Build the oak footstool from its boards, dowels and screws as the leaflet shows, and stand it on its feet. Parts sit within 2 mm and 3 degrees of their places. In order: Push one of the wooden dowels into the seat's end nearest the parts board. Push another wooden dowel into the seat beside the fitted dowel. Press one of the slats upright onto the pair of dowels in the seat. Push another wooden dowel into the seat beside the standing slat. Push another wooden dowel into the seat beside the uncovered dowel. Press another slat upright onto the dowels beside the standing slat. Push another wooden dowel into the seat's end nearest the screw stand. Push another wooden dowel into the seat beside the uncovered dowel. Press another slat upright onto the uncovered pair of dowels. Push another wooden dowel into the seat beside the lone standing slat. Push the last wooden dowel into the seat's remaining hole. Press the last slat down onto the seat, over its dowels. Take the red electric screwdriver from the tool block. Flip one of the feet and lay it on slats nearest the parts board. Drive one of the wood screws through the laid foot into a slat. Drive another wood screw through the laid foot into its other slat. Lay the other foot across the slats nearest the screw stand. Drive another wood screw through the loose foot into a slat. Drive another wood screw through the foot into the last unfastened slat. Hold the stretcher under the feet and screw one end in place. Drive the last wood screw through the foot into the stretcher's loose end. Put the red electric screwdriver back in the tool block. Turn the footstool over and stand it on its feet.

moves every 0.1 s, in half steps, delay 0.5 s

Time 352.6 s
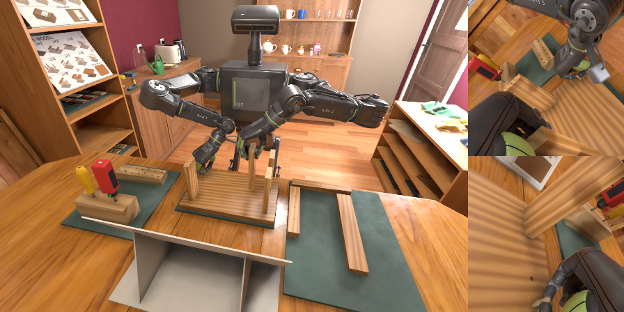C535 R469645432479598503433488427000t518537606i519552607m507544564r489542558l478541552e429565448 L516601403498600491597500476012t513469624i520442625m504442626r488443620l472443609e610570416

Rt501505498i501496498 Lt506462482i495522490r501505498
Rt501507497i501495497m500501499r500501499 Li499520491m501508497r500503499
R500502500l500501499
R499504501 Lt506462482i494523489
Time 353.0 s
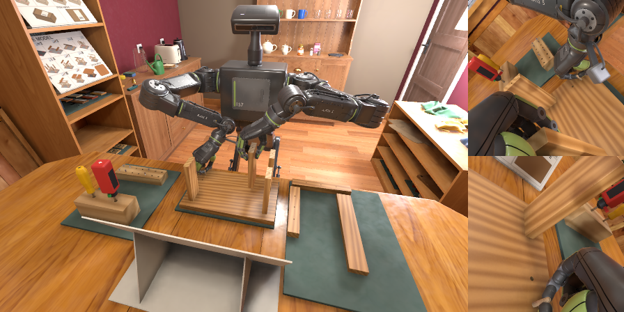C535 R469644432479598503433488427000t518537606i519553607m507544564r489542558l478541552e429565448 L516601402498600492597500476012t514469624i524442625m504442626r488442620l472443609e610570416

R500504503m500500499r500500499 Li491523488m500508496r501506498
R500504503
Li496522490
hold
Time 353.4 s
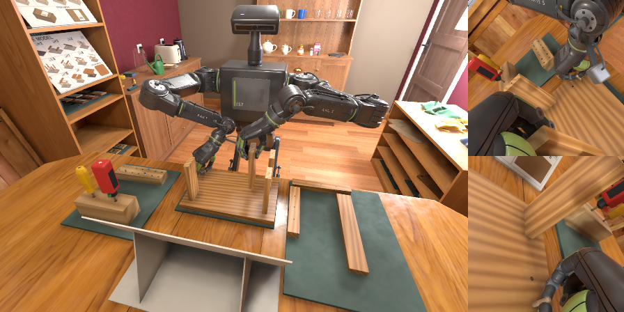C535 R469645432479598503433488427000t517537606i520552608m507545564r490543557l478541552e429565448 L516601403498600491597500476012t516469624i528444625m505442626r487441620l472443609e610570416

Lt506462481i499520491m500507497
Lt505463482i503518493m500507497
Rt502505497
Rt501502499i500498499 Lt502466483i504521492m500509496r500501500
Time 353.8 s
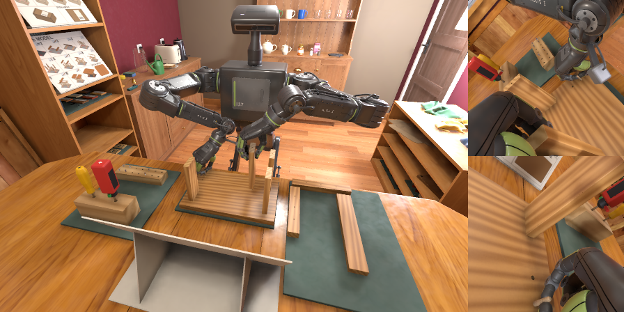C535 R468645432479598503433488427000t517537606i520552607m507545563r490543556l478542551e429566448 L516601402498600492597500476012t516469624i520442626m505442626r488444620l472443609e610570416

Rt500499500i500501500 Li502525490
Rt500497500i500503500 Lt500468484i501526489
Rt500495501i500505500
Rt500494501i499508500m500499504r500499502l501498502
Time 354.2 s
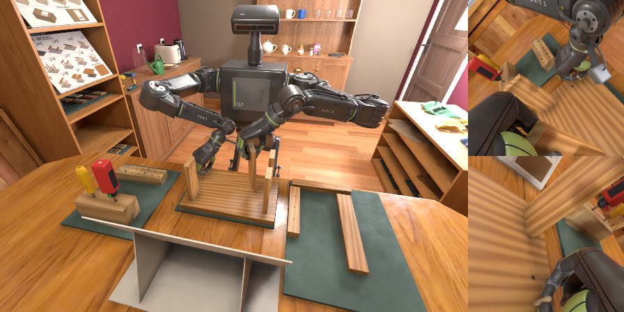C535 R468645432479598503433488427000t517537606i520552607m507545563r490543556l478542551e429566448 L516601402498600491597500476010t520465623i518438626m505441626r488446619l472443609e610570416

Rt500498500m500499506r500498506l500499503 Lt499468483i504524490m501510495
Ri498503500m500500506r500499505l501498505
R499496501t500501500m500500506l500499503 Lt498468484i501526489
R499480501507502490500m500500505r500500502 Lt497465483i495526488m500509496r500504498
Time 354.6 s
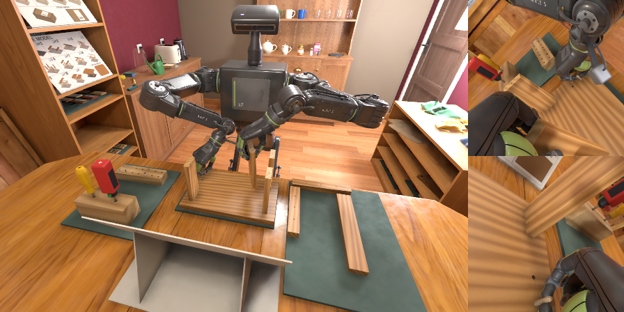C535 R469646432479598503433488427001t517534606i520556608m507545563r490543556l478542551e429566448 L516601402498600492597500476010t520465623i516438626m504442626r488446619l472443609e610570416

R500462500512504478500m500499504r500500502l500500502
R510464507515504473500m499500502r500500502e456472535 Li500523490m500508496
R522480518516504471500r500500502l501500502e470486526 Li502522491
R518496516511504480500m500500501r500500502
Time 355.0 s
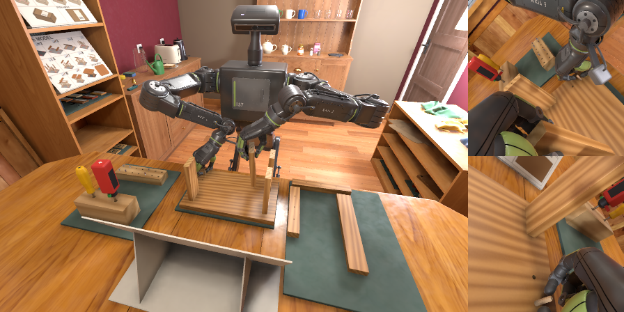C535 R469645432479598503433488427006t517532606i518562608m507544570r490541562l478540556e429566448 L516601402498600491597500476011t520467624i525440626m505442626r488443620l472443609e610570416

R507506507l501500501
R502510504r500499501 Li496524489
R502510504l500500501
R500512506
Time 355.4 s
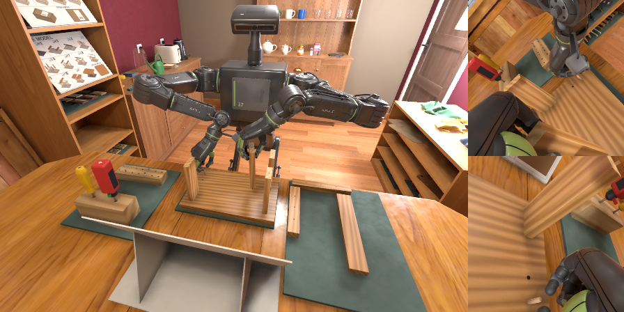C535 R471640434497599514430508429005t517532606i518562608m506543574r490541564l478540558e420561454 L516601403498600491597500476011t517467624i518439626m505441626r487444619l472443609e610570416

R499516507
R500518508
R500520508i499501503
R500518508i499502504
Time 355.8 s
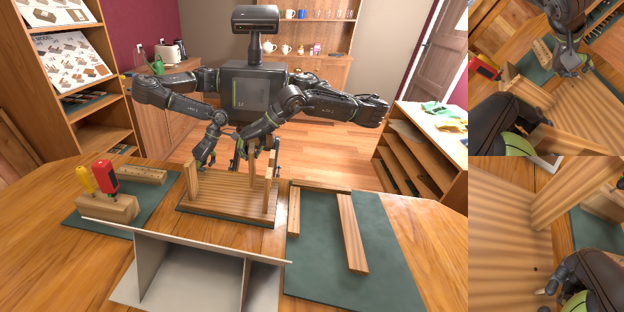C535 R473641435501599516429512430005t517532606i518561607m506543574r490540566l479539559e420562455 L516601402498600492597500476012t517467624i524440626m506441626r487442620l472443609e610570416

hold
R502512510i499503505
Ri499504505
hold
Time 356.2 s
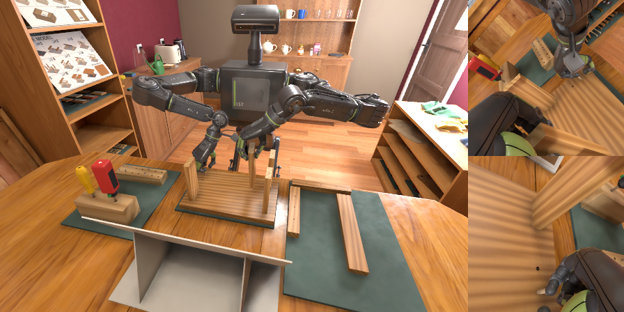C535 R472643435501599515429511430004t517532606i518560605m506543574r490540566l478539559e420564454 L516601402498600491597500476012t516467624i524440626m505441626r487442620l472443609e610570416

Ri498504506 Lt502465483i496524489
Ri498505506
hold
Li499523490r501505498
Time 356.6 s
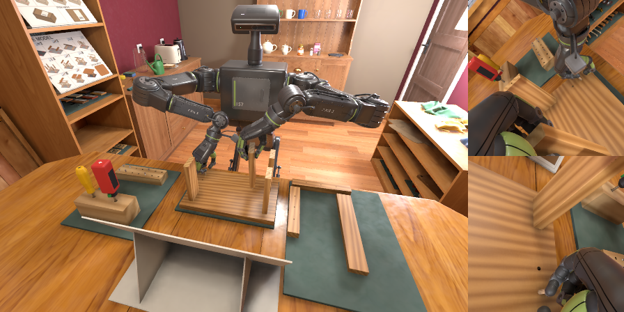C535 R472643435500599514429510430004t517532606i518560606m506543574r490540566l478539559e420564454 L516601402498600491597500476012t516467624i524440626m505441626r487442620l472443609e610570416

Ri498506506
hold
hold
Ri498507506
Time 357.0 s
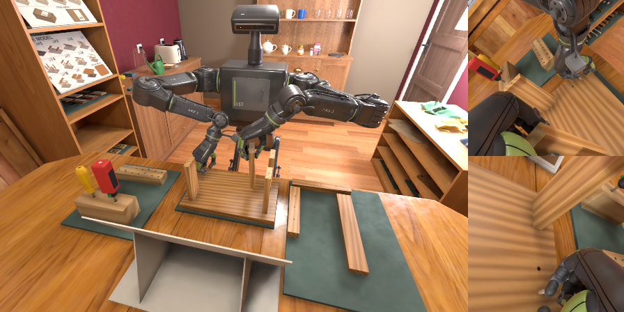C535 R473643435500599514430510430004t517532606i518560607m506543574r490540566l478539559e420564454 L516601402498600491597500476011t516467624i520440626m505441626r487443620l472443609e610570416

Rt500498500i498509506
R497496509t499487501i497523504
R495470509504496498500t498483507i496541511
R487462505500488494500t497480513i497542511
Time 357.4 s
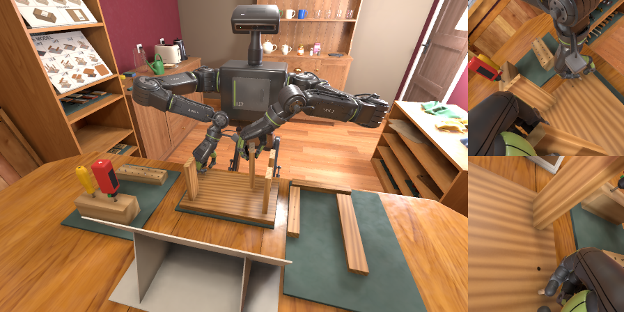C535 R473643435500599514430510430004t517532606i518560607m506543574r490540566l478539559e420564454 L516601403498600491597500476011t517467624i520440626m505441626r488443620l472443609e610570416

R482472502497478489500t497484512i500512507
R480486501495470487500t499490507i501491503e447486557
R479490499493468488500t500497502i501486502
R480492498493470488500t500500501i500492501
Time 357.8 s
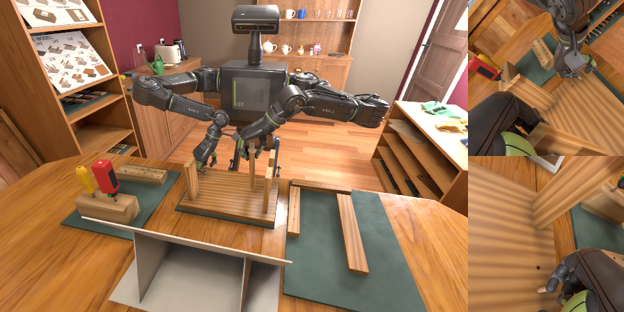C535 R472640436501599516431512429027t516521609i515583615m506543574r490540566l478539559e419562455 L516601402498600492597500476011t517467624i520440626m505441626r488443620l472443609e610570416

R479492499494470486500t501499500
R479492499494468486500 L482496513499502501500
R477492498493468488500 L459496530499504501500
R477494498493470488500 L440494540497506503500
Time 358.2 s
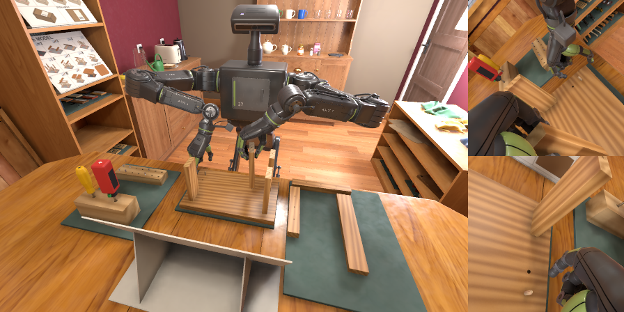C535 R468636435506599513447514416047t514506621i515592622m506543574r490540566l478539559e408559467 L516601403498600491597500476011t517467624i520440626m505441626r488443620l472443609e610570416

R477494498494470486500 L432494543497508503500e448488482
R480492498494468486500e478508573 L429494546496508504500
R480492498493468488500e485502563 L428494548497508506500
R480492498493470488500 L429492546497508506500
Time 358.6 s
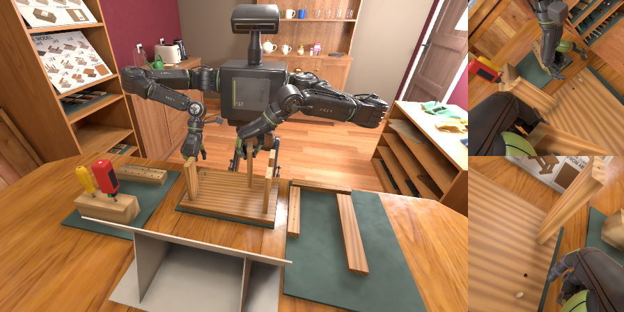C535 R464635434513599511470514406046t515505621i515588623m506543574r490540566l478539559e398561484 L511601405497600491597501474011t517467624i520440626m505441626r488443620l472443609e607570415

R479494496493470488500 L431494545499508504500
R479492496493468488500e492520550 L432496546499508504500
R479492496493468488500 L434498545497506506500
R479492496494470489500 L442508539496504504500
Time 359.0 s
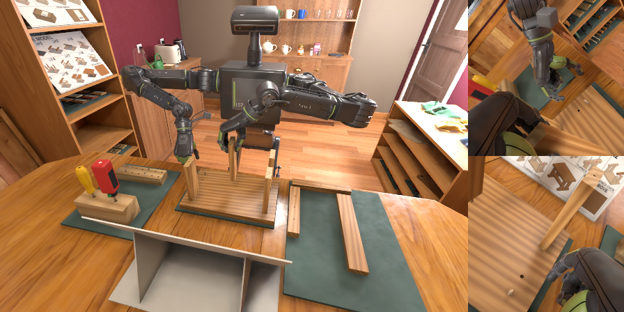C535 R459634434520597511495512401046t515505621i515588623m506543574r490540566l478539559e393563500 L495600415494599489595503469011t517467624i520440626m505441626r488443620l472443609e594567411

R479492496494470489500 L454516531497504503500
R480492495493468488500 L465524525
R481492496493468488500 L477524519
R480494498494468489500 L486516512
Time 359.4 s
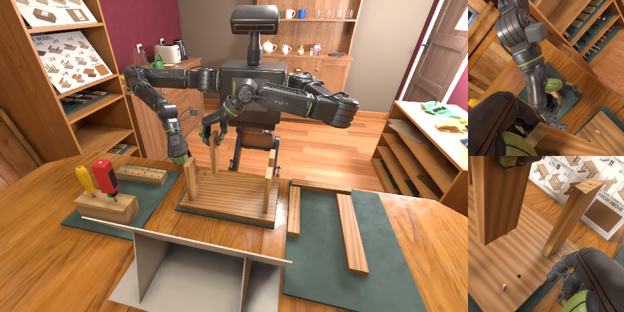C535 R454633433527596512519507402046t515505621i515588623m506543574r490540566l478539559e391566510 L479600425490599488593505463011t517467624i520440626m505441626r488443620l472443609e579566409

R480494498494468489500 L497504506
R483494498494472489500
R486494498493476490500
R493494499496484493500
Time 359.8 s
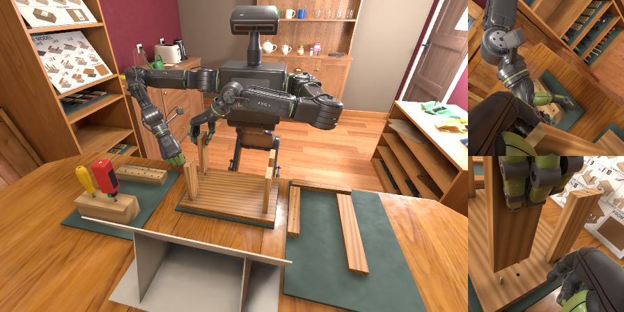C535 R449632432533593515542500409046t515505621i515588623m506543574r490540566l478539559e391568512 L471605430489599488592505462011t517467624i520440626m505441626r488443620l472443609e570568409

L501498501
R501498501500498500500
hold
hold
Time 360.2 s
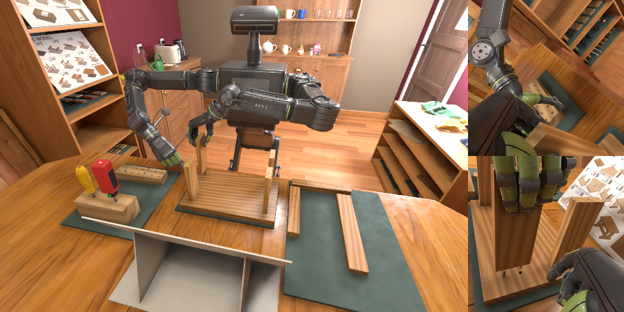C535 R445631431537591518559492420046t515505621i515588623m506543574r490540566l478539559e391570510 L470606430489599487592505462011t517467624i520440626m505441626r488443620l472443609e570569409

hold
hold
hold
hold
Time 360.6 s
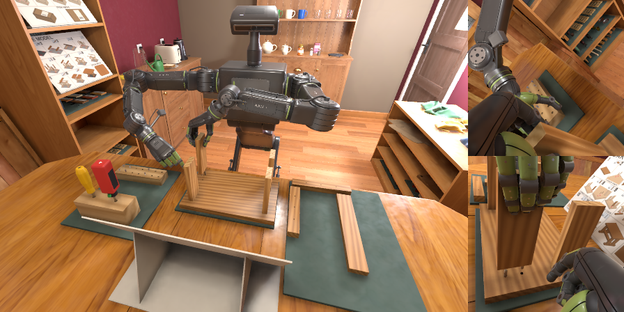C535 R444631431538591519562490422046t515505621i515588623m506543574r490540566l478539559e391570510 L470606430489599487592505462011t517467624i520440626m505441626r488443620l472443609e570569409

hold
hold
hold
hold
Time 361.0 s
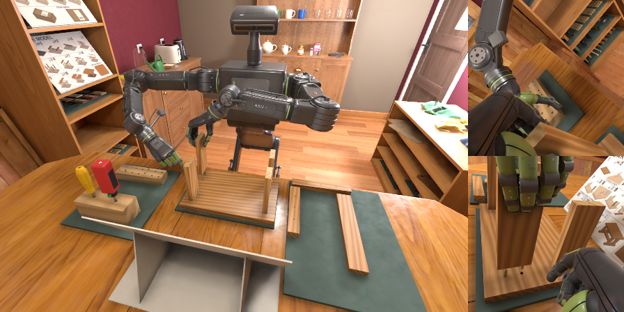C535 R444631431538591519562490422046t515505621i515588623m506543574r490540566l478539559e391570510 L470606430489599488592505462011t517467624i520440626m505441626r488443620l472443609e570569409

hold
Lt503465482r501504499
hold
hold
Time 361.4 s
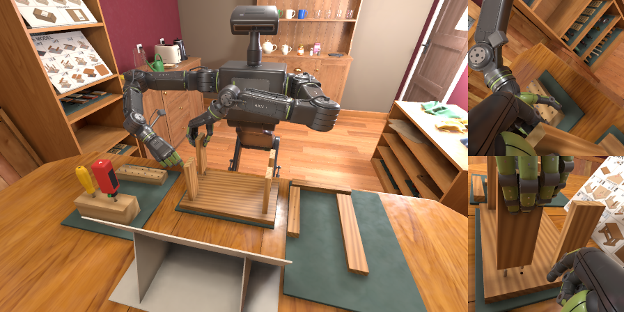C535 R444631431538591519562490422046t515505621i515588623m506543574r490540566l478539559e391570510 L470606430489599488592505462011t517467624i520440626m505441626r488443620l472443609e570569409

hold
hold
hold
hold
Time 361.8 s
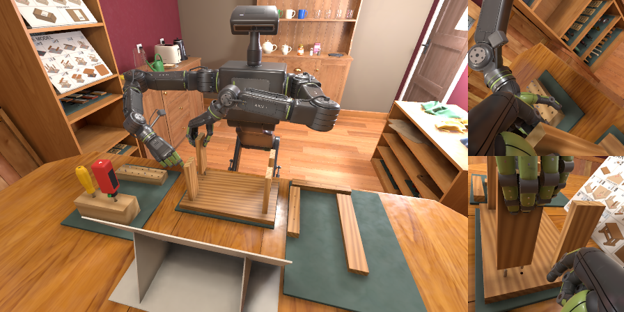C535 R444631431538591519562490422046t515505621i515588623m506543574r490540566l478539559e391570510 L470606430489599488592505462011t517467624i520440626m505441626r488443620l472443609e570569409

hold
hold
hold
hold
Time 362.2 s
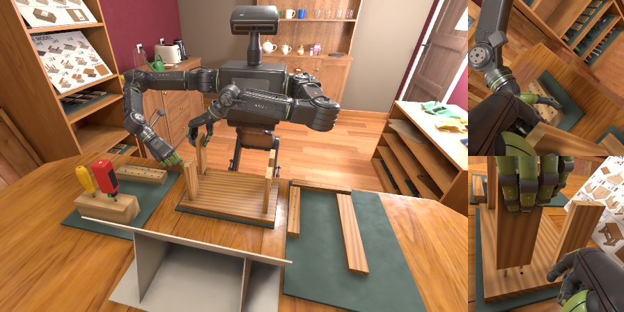C535 R444631431538591519562490422046t515505621i515588623m506543574r490540566l478539559e391570510 L470606430489599488592505462011t517467624i520439626m505441626r488443620l472443609e570569409

hold
hold
hold
hold
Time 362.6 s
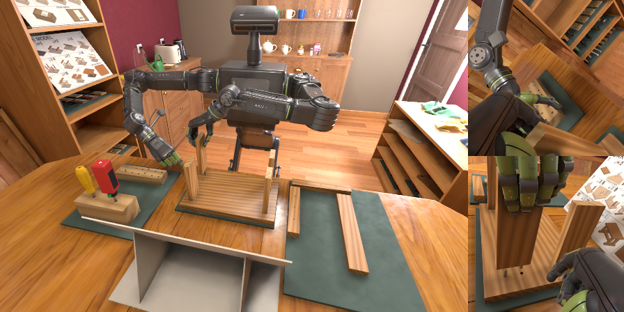C535 R444631431538591519562490422046t515505621i515588623m506543574r490540566l478539559e391570510 L470606430489599488592505462011t517467624i520439626m505441626r488443620l472443609e570569409

L503504497501500499500
L503510494501502499500
L504514496501502499500
L503512497501502499500
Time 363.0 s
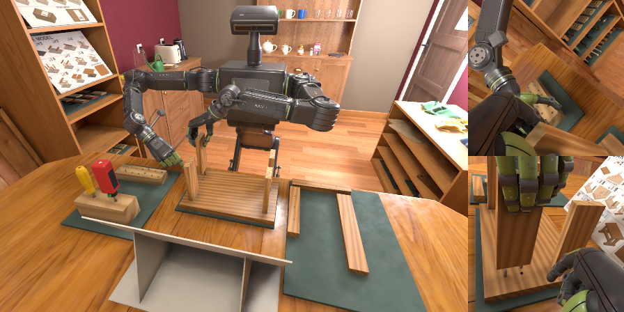C535 R444631431538591519562490422046t515505621i515588623m506543574r490540566l478539559e391570510 L470606430489599488592505462011t517467624i520439626m505441626r488443620l472443609e570569409

L503506500
hold
hold
hold
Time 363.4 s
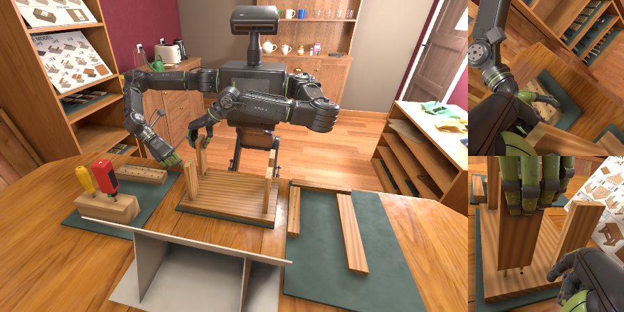C535 R444631431538591519562490422046t515505621i515588623m506543574r490540566l478539559e391570510 L470608429490599489592505461011t517467624i520439626m505441626r488443620l472443609e570570409

L501498501
hold
L503500500499500501500
L503500500
hold
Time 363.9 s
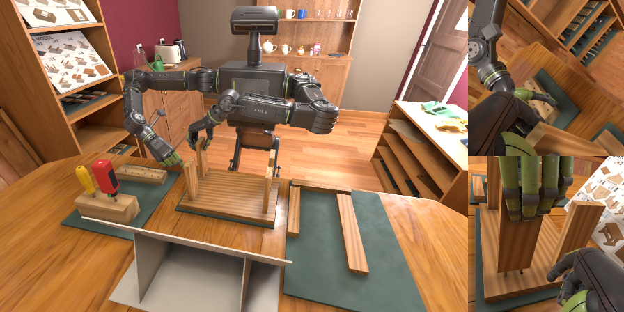C535 R444631431538591519562490422046t515505621i515588623m506543574r490540566l478539559e391570510 L470609429490599489592505460011t517467624i520439626m505441626r488443620l472443609e569571409

L501498501
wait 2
L503498503497502500500
L504500504497504500500
L504502504
L503502503e503498500
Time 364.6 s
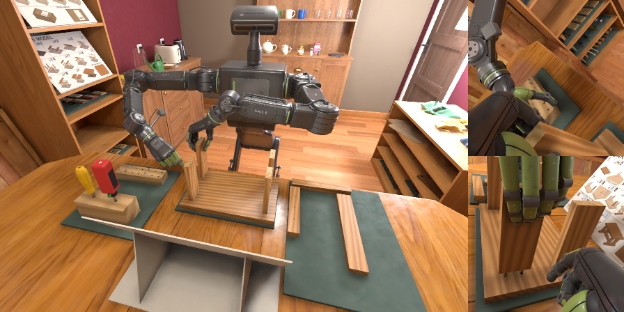C535 R444631431538591519562490422046t515505621i515588623m506543574r490540566l478539559e391570510 L470610429490599489592505460011t517467624i520439626m505441626r488443620l472443609e570571409

L503502503e501494499
L501502501
L503502500
L504502501
L504502501
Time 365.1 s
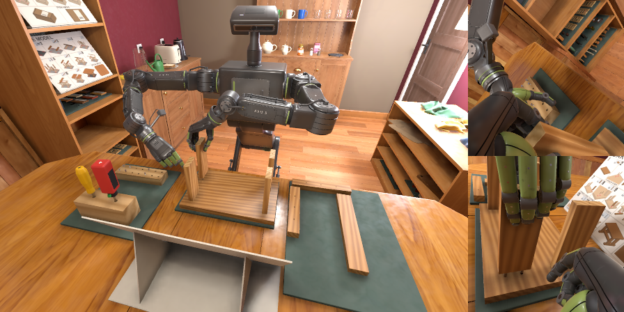C535 R444631431538591519562490422046t515505621i515588623m506543574r490540566l478539559e391570510 L470611429490599488591504459011t517467624i520439626m505441626r488443620l472443609e570571409

hold
hold
L503504500501500501500
L503506500
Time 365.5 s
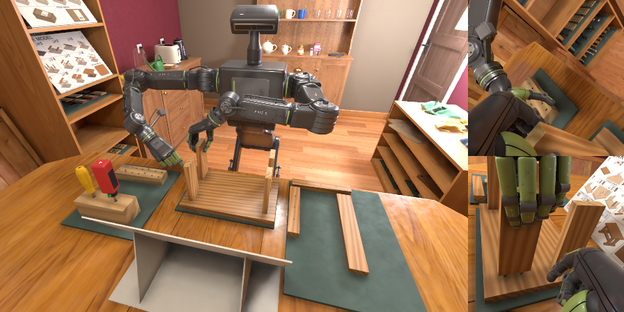C535 R445631431538591519562490422046t515505621i515588623m506543574r490540566l478539559e391569509 L470611429490599488591504459011t517467624i520439626m505441626r488443620l472443609e570571409

L504508501
hold
R501498501 L503510500
L503512500
Lt502466483m500508497r500505498
